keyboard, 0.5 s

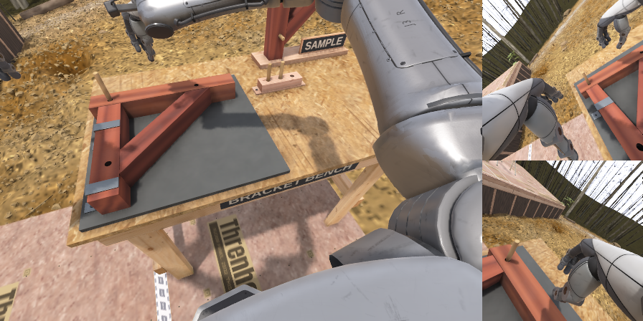R -265 278 605, -10 99 13, -63 -17 76, 36, tips 14 25 134, 25 77 136, 6 77 135, -11 77 131. L -436 225 341, 0 100 0, 40 0 -92, 104, tips 9 10 133, 25 -112 135, 7 -113 135, -11 -113 131. Base. Head -23 52. Camera 482, 0 79 62, 100 0 0

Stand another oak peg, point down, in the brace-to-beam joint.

R> d111 f11 w38 i1 e3 L> d1
